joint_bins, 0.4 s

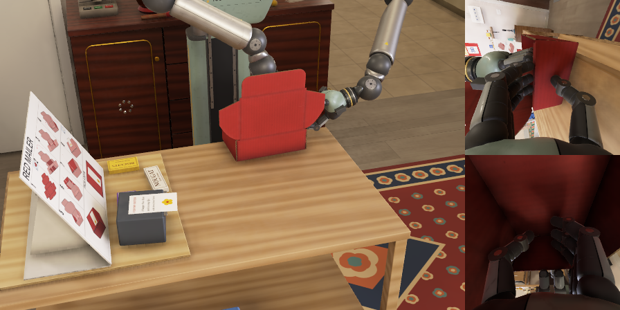R joints 98 10 -121 96 -42 6 -3, 499 66 32, 1 31 -95, -100 0 -1, 27, tips 0 -23 145, 23 22 147, 0 22 147, -23 22 147. L joints 67 61 -105 99 -9 41 48, 476 117 61, 1 -95 -31, -1 31 -95, 28, tips 0 23 146, 23 -22 147, 0 -23 147, -23 -23 147. Torso joints 690. Base. Camera 2059 -471 934, -84 20 -51, 24 97 -2

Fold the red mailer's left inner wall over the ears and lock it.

127 127 128 127 128 128 128 55 128 128 127 128 128 128 128 128 128 128 128 128 122 128 129 124 133 128 127 27 128 128 127 128 128 127 128 128 128 128 129 128 128 128 128 128
